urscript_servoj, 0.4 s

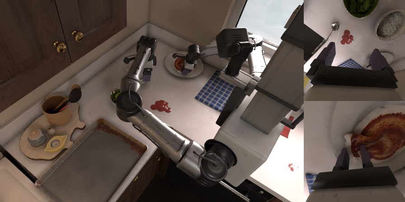R joints 93 65 -111 103 -100 65 6, 516 -399 950, 17 -1 -99, 56 -82 10, 32. L joints 98 8 -83 75 96 -100 112, 560 -32 1165, 0 0 -100, 69 -72 0, 94. Torso joints 444. Base. Camera 40 642 1996, 35 -51 -78, -77 -64 7
servoj([1.6252, 1.1417, -1.9316, 1.7979, -1.7387, 1.1355, 0.1022]) # right
rq_move(167) # right
servoj([1.7185, 0.1332, -1.4546, 1.3011, 1.6788, -1.7370, 1.9495]) # left
rq_move(0) # left
set_torso([0.444])
set_base([0.000, 0.000, 0.0000])

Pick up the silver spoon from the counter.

servoj([1.6702, 1.1558, -1.9098, 1.8776, -1.7740, 1.1980, 0.1714]) # right
set_base([0.000, 0.000, -0.0002])
